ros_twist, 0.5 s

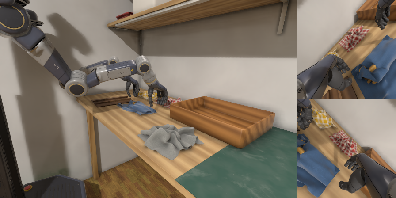R 636 -180 820, -1 0 -100, 94 34 -2, 49, tips 15 15 124, 21 79 126, 4 79 125, -13 79 122, -27 81 110. L 596 53 817, -2 0 -100, -100 6 2, 22, tips 15 -28 124, 21 -66 126, 4 -65 125, -12 -66 121, -27 -67 110. Base. Camera 226 -893 1070, 44 86 -27, 89 -46 1

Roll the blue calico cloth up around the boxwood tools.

right_twist: {linear: {x: -0.067, y: -0.037, z: 0.025}, angular: {x: 0.00, y: -0.04, z: -0.04}}
right_gripper: {position: 0.050}
right_thumb: {thumb_x: 0.000, thumb_y: 0.000, thumb_z: 0.000}
right_index: {index_x: 0.000, index_y: 0.000, index_z: 0.000}
right_middle: {middle_x: 0.000, middle_y: 0.000, middle_z: 0.000}
right_ring: {ring_x: 0.000, ring_y: 0.000, ring_z: 0.000}
right_little: {little_x: 0.000, little_y: 0.000, little_z: 0.000}
left_twist: {linear: {x: -0.058, y: 0.015, z: 0.020}, angular: {x: 0.00, y: -0.03, z: 0.00}}
left_gripper: {position: 0.023}
left_thumb: {thumb_x: 0.000, thumb_y: 0.000, thumb_z: 0.000}
left_index: {index_x: 0.000, index_y: 0.000, index_z: 0.000}
left_middle: {middle_x: 0.000, middle_y: 0.000, middle_z: 0.000}
left_ring: {ring_x: 0.000, ring_y: 0.000, ring_z: 0.000}
left_little: {little_x: 0.000, little_y: 0.000, little_z: 0.000}
cmd_vel: {linear: {x: 0.000, y: 0.000}, angular: {z: 0.000}}
